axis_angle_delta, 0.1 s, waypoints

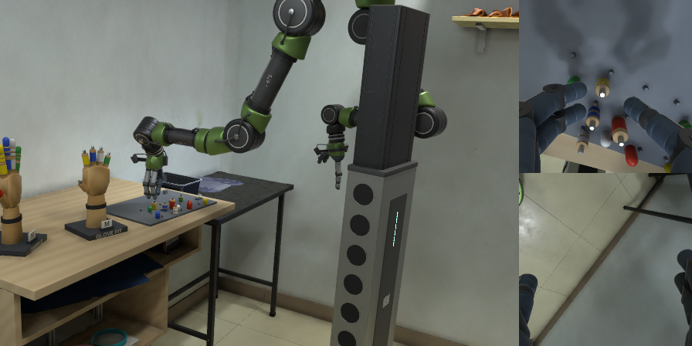R 208 -269 134, 33 -37 -87, 76 -43 48, 126, tips 0 -75 146, 12 74 147, -12 74 147. L 585 276 66, 0 0 -100, 44 -90 0, 34, tips 0 26 145, 12 -26 146, -12 -25 146. Base. Camera -730 1457 552, 58 -79 -22, -79 -60 7

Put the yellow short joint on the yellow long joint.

right position: 0.0 0.0 0.0; rotation: 0.79 -0.50 -0.36 0.3; index: 0.0 0.0 0.0; middle: 0.0 0.0 0.0
left position: 0.0 0.0 -2.7; rotation: 0.05 0.35 0.94 0.7; gripper: 2.5; thumb: 0.0 -0.5 0.0; index: 0.0 0.5 0.0; middle: 0.0 0.5 0.0
base: 0.1 0.0 0.0
